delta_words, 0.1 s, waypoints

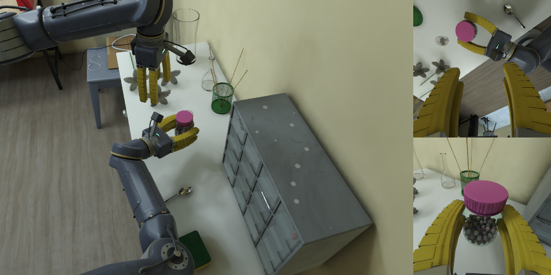R -20 738 639, 69 21 69, 71 1 -70, 60. L -105 549 607, -1 100 0, -26 0 -97, 74. Camera 851, 5 78 63, 100 -6 0

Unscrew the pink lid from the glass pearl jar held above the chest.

R left 39 up 5 near 19 ccw 2 tipright 1 close 9 L right 11 down 36 near 9 tipaway 0 close 1
